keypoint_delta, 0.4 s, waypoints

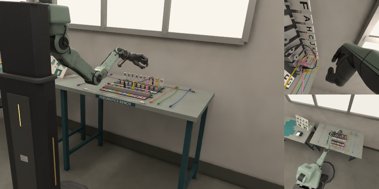R 61 352 1824, 81 48 -33, 46 -17 87, 12, tips 22 35 128, 23 78 130, 8 52 89, -13 49 80. Base. Camera 1400, 2 31 95, 100 -7 0

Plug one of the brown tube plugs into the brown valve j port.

R506477505453560521455564520t500500500i500500500m500500500r500500500 B500500500
